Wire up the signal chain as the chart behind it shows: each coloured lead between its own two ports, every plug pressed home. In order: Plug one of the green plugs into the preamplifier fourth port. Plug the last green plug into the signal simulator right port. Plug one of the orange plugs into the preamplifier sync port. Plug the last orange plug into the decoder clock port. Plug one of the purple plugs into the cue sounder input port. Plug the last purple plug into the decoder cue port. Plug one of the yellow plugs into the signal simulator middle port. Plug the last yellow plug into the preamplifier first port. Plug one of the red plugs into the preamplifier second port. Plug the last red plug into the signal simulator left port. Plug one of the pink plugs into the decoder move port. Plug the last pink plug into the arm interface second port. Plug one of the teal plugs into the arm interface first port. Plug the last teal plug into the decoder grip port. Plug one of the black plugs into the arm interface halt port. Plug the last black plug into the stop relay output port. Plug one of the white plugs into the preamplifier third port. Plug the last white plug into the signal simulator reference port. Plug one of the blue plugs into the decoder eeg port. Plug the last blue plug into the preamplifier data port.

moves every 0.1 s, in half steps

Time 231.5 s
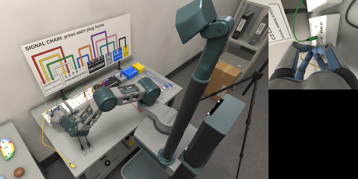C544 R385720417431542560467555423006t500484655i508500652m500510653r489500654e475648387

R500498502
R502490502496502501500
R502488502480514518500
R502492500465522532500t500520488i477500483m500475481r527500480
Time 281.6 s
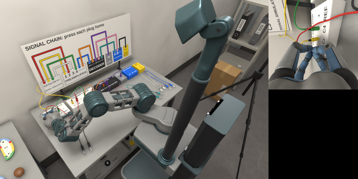C544 R379720412437544564470562428005t500486655i509500653m500510653r487500655e466646377

R500508500t500510495i488500493m500488493r516500491
R500506500t500513493i484500489m500484489r520500487
Rt500515491i480500486m500480486r524500484
Rt500518489i477500483m500476483r528500480
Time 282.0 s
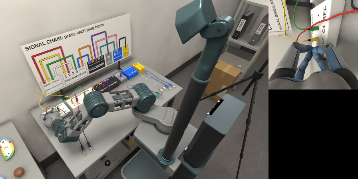C544 R379720412437544564469562428005t500486655i509500652m500509652r487500655e466647377

Rt500520487i474500480m500473480r531500477
R502506500t500523484i471500476m500470476r534500472
R502512500t500523485r534500473e503510505
R502516500
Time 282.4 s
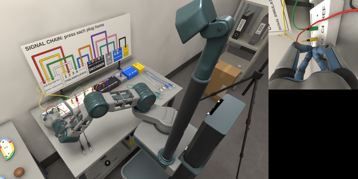C544 R379721412437543564469562428004t500486654i508500652m500509652r487500655e466647377

R502516500
R503516496t500520487i474500480m500474480r531500476
R500512498t500510494i488500492m500487492r518500489
R500508498t500498501i506500502m500505502r499500500
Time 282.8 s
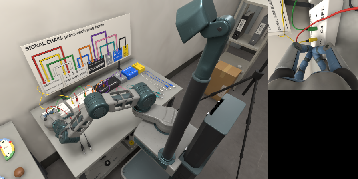C544 R379722412437543564469562428005t500486654i509500652m500510653r487500655e466649377

R502500498t500493503i512500505m500512505r492500503
R500490502488500487500t500493503r491500503
R496478507473500472500i511500505
R491472512461498459500t500498501m500505502r497500501
